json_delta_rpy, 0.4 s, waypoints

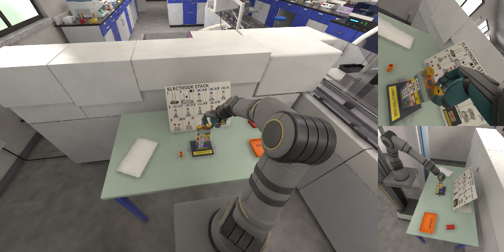R 503 -23 208, 0 -1 -100, 85 53 -1, 17, tips 12 24 104, 20 54 105, 5 54 105. Base. Head -8 48. Camera 17 148 762, 66 -9 -74, -14 -99 0

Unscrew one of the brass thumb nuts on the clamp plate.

{"arm": {"position": {"x": 1.4, "y": 0.7, "z": 0.4}, "rotation": {"roll": 0.6, "pitch": -0.6, "yaw": 58.5}, "grip": 0.03, "thumb": {"thumb_x": 0.1, "thumb_y": 13.4, "thumb_z": -4.0}, "index": {"index_x": -1.4, "index_y": -7.1, "index_z": -2.1}, "middle": {"middle_x": 0.1, "middle_y": -5.1, "middle_z": -2.0}}, "base": {"forward": 0.1, "left": 0.1, "turn_left": 0.0}}
